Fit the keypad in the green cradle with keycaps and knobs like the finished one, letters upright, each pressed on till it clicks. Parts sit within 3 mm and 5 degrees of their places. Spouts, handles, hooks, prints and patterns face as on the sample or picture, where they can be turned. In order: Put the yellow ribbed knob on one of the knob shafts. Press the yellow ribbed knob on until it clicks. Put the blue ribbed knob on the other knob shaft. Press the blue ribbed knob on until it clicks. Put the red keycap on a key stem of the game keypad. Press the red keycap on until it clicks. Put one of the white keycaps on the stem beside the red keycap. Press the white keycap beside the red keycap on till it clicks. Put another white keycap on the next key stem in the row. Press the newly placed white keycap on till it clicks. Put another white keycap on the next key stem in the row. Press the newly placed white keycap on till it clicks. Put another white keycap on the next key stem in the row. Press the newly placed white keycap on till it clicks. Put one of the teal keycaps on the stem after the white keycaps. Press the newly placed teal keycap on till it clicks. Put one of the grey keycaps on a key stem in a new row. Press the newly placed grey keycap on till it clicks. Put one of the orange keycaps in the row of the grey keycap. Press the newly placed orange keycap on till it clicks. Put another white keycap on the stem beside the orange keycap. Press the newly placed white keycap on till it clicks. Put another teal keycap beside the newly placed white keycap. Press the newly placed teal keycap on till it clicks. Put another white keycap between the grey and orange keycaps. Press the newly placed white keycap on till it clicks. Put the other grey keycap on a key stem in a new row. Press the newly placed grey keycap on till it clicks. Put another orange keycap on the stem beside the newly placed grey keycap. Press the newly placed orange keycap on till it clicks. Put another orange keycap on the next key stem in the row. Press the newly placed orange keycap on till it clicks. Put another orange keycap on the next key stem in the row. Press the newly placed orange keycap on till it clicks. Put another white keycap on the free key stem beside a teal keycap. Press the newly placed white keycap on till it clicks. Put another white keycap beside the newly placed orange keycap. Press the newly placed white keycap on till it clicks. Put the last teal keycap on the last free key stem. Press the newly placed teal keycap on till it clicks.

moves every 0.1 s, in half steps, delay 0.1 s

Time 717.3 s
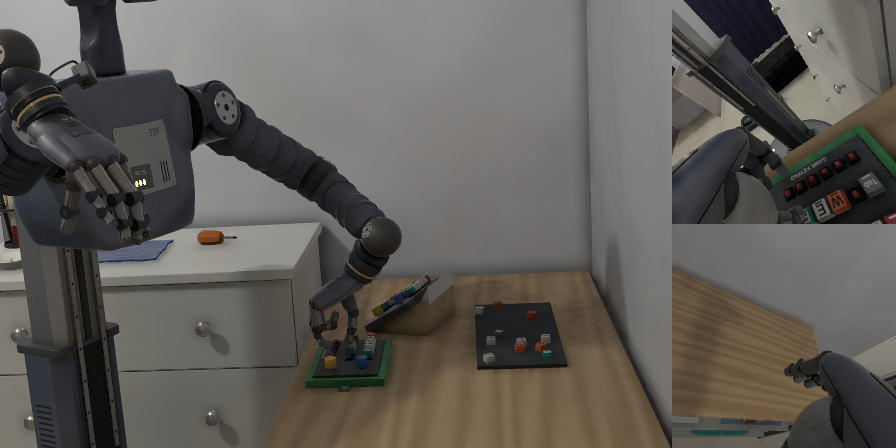C512 R427554544500600500585500448096t515488623i521606624m504606625r487607622l472604602e330528567 L486651721502600505600498493020t515478624i515428625m506457574r490460566l479461559e481585783

L498520502
L498524504
L498530506
L497534508
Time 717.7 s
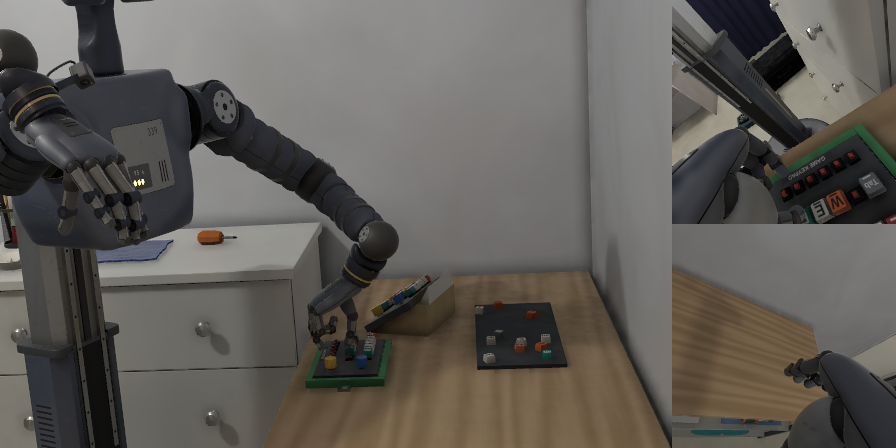C512 R427554544500600500585500448096t515488623i521606624m504606625r487607622l472604602e330528567 L486652721504600505600496493020t515478623i515428625m506457574r490460566l479461559e481585783

L497536508
Lt499501502
hold
hold
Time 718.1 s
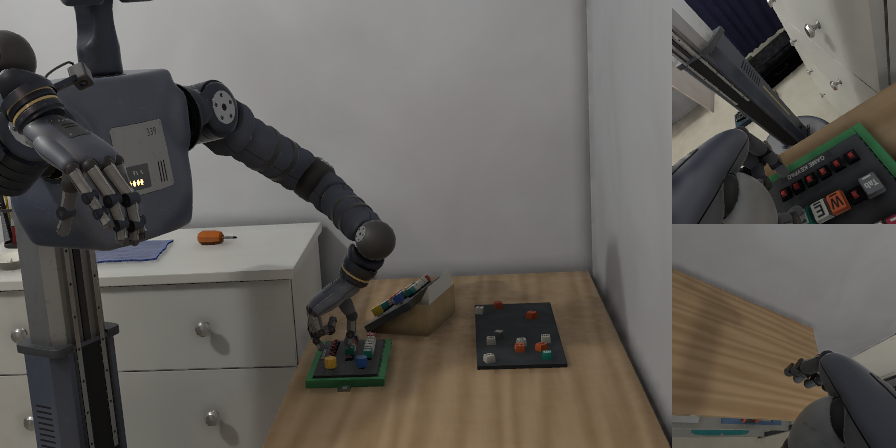C512 R426555543500600500585500448096t515488623i521606624m504606625r487607622l472604602e330528567 L486652721506600505600494493021t515478623i515428625m506457574r490460566l479461559e481585783

hold
hold
hold
Lt499500502
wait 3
L501536506
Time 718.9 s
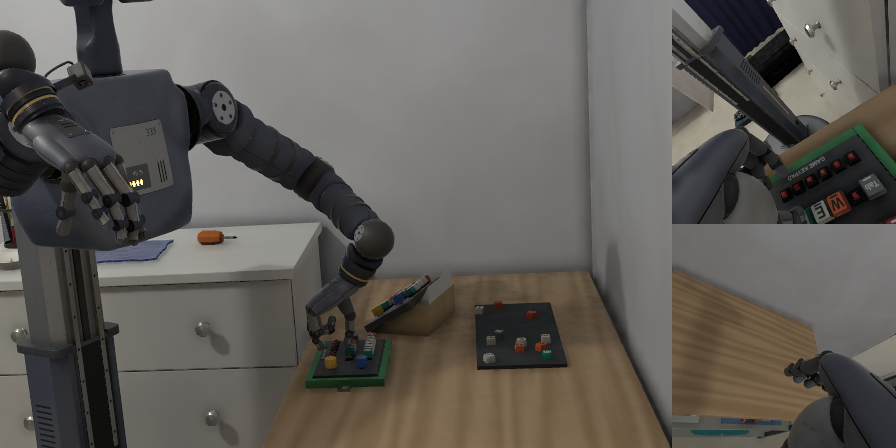C512 R426554543500600500585500448096t515488623i521606624m504606625r487607622l472604602e330528567 L486652721507600505600493493021t515479625i515428625m506457574r490460566l479461559e481585784

hold
Lt500499501
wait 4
Lt500499500
hold
L499528506t500493500i500504500
L499508506t500495500
L509488507499494510500i500504500
L534472507497482510500t501493499i500505500
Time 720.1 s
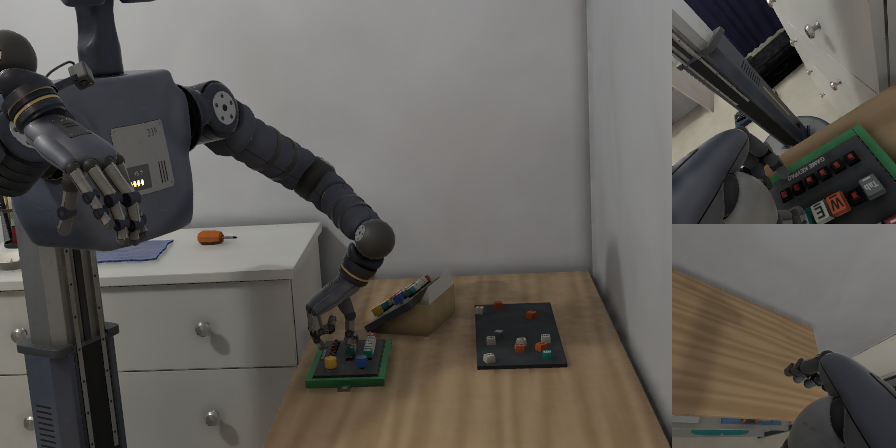C512 R427554544500600500585500448096t515488623i521606624m504606625r487607622l472604602e330528567 L486652722505600505600496493017t514476625i515432625m506457574r490460566l479461559e481584784

L562466505494466505500i500503499
L586480507490454501500t500499500i500501500
L602496509490446499500t500499500i500502500
L609502511490442497500t500498500i500503500m500500498r500499498l500500498
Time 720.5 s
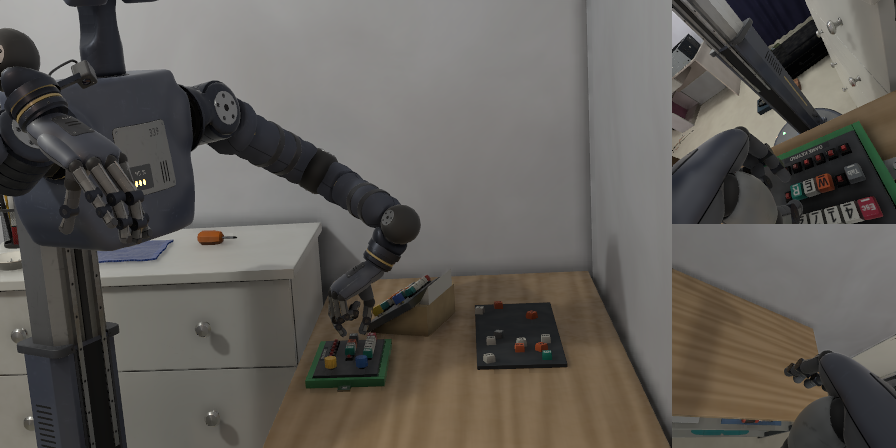C512 R427554544500600500585500448096t515488623i521606624m504606625r487607622l472604602e330528567 L500647723502600500598498521011t515472624i515435625m506457574r490460566l479461559e482580786

L609502511488442495500t500499500i499500500m499500500r500499500l500501500
L605502511489442493500t500497499i500502499m500500499r500500499l500500499
L604500509491442493500t500500501i500499500m500500501r500500501l500500501
L606500507493442491500t500501500e511504487
